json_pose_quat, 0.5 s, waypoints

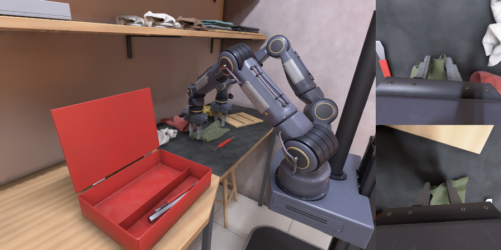R 525 -197 28, 0 0 -100, -99 11 0, 34. L 549 30 29, 0 0 -100, 99 -11 0, 34. Base. Camera 57 845 471, 51 -77 -38, -83 -56 2
{"right": {"position": [0.525, -0.197, 0.028], "rotation": [0.000, 0.667, -0.745, -0.002], "gripper": 0.034}, "left": {"position": [0.549, 0.030, 0.029], "rotation": [0.001, 0.744, 0.668, 0.002], "gripper": 0.034}, "base": [0.000, 0.000, 0.000]}

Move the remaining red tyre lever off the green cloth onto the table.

{"right": {"position": [0.523, -0.215, 0.062], "rotation": [0.000, 0.666, -0.746, -0.001]}, "left": {"position": [0.551, 0.052, 0.064]}}
